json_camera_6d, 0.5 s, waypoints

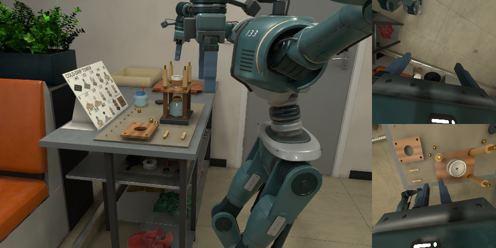R -39 -303 1409, -16 93 35, 9 -34 94, 24. L 39 -87 601, -2 94 34, 3 34 -94, 110. Base. Camera 534, 2 -94 -34
{"right": {"position": [-0.039, -0.303, 1.409], "rotation": [-0.984, -0.177, 0.030, 0.089, -0.335, 0.938], "gripper": 0.024}, "left": {"position": [0.039, -0.087, 0.601], "rotation": [0.999, 0.003, 0.037, 0.033, 0.340, -0.940], "gripper": 0.110}, "base": [0.000, 0.000, 0.000]}

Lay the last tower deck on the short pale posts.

{"right": {"position": [-0.039, -0.303, 1.410], "rotation": [-0.984, -0.177, 0.031, 0.089, -0.335, 0.938], "gripper": 0.024}, "left": {"position": [0.040, -0.087, 0.602], "rotation": [0.999, 0.004, 0.037, 0.033, 0.340, -0.940], "gripper": 0.110}, "base": [0.016, 0.050, -0.043]}
